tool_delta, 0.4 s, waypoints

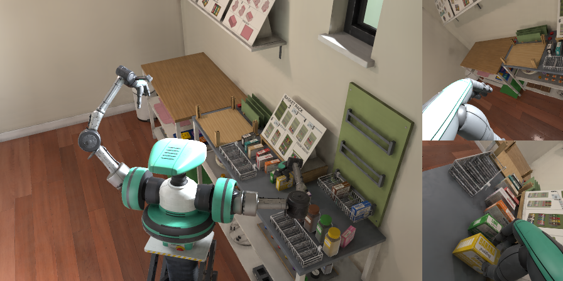R 349 1469 1606, 19 98 8, -42 1 91, 15, tips 15 26 124, 15 69 125, 7 43 69, -10 40 61, -21 40 55. L -369 966 1642, 0 100 0, -23 0 -97, 96, tips 15 12 123, 21 -106 124, 4 -106 125, -13 -107 122, -28 -104 102. Base. Camera 1543, -2 60 80, 100 4 0

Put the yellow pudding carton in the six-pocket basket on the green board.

R488496450500500500485t501517495i502483495m500500497r500501497l500501497 L500500500 B500500500
